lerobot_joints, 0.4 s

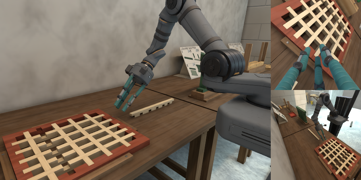R joints -31 39 37 118 -101 -62 137, 522 245 93, 0 71 -70, 0 70 71, 31. Torso joints 716. Base. Camera -51 683 397, 70 -64 -31, -67 -74 1
{"j1.pos": -30.7, "j2.pos": 38.7, "j3.pos": 37.4, "j4.pos": 118.5, "j5.pos": -101.4, "j6.pos": -62.0, "j7.pos": 137.3, "grip.pos": 24, "t1.pos": 715.6, "forward.pos": 0.0, "left.pos": 0.0, "turn_left.pos": 0.0}

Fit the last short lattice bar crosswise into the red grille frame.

{"j1.pos": -19.9, "j2.pos": 41.5, "j3.pos": 38.8, "j4.pos": 112.4, "j5.pos": -112.6, "j6.pos": -69.5, "j7.pos": 141.2, "grip.pos": 24, "t1.pos": 715.4, "forward.pos": 0.0, "left.pos": 0.0, "turn_left.pos": 0.0}
